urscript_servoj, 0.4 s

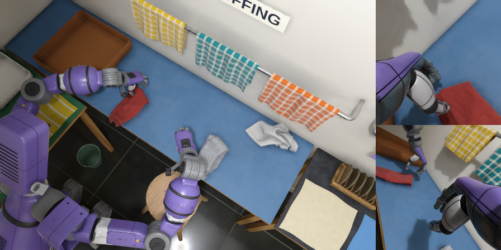R joints 110 67 -38 86 105 -77 -27, 585 -328 962, 20 19 -96, 68 68 28, 26, tips 15 26 125, 21 67 125, 4 68 125, -12 68 121. L joints 141 14 -100 63 82 -62 40, 710 5 852, -5 1 -100, -97 23 5, 52, tips 15 -13 124, 21 -80 125, 4 -81 125, -13 -81 122. Torso joints 219. Base. Camera 290 -553 2126, 30 19 -93, 57 -82 1
servoj([1.9278, 1.1655, -0.6631, 1.5037, 1.8269, -1.3492, -0.4733]) # right
rq_move(185) # right
set_thumb([0.015, 0.026, 0.125]) # right
set_index([0.021, 0.067, 0.125]) # right
set_middle([0.004, 0.068, 0.125]) # right
set_ring([-0.012, 0.068, 0.121]) # right
servoj([2.4620, 0.2375, -1.7406, 1.0997, 1.4389, -1.0832, 0.7065]) # left
rq_move(117) # left
set_thumb([0.015, -0.013, 0.124]) # left
set_index([0.021, -0.080, 0.125]) # left
set_middle([0.004, -0.081, 0.125]) # left
set_ring([-0.013, -0.081, 0.122]) # left
set_torso([0.219])
set_base([0.000, 0.000, 0.0000])

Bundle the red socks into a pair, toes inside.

rq_move(186) # right
servoj([2.3908, 0.1815, -1.7597, 1.0181, 1.3876, -1.0610, 0.7636]) # left
set_base([0.000, 0.000, 0.0001])
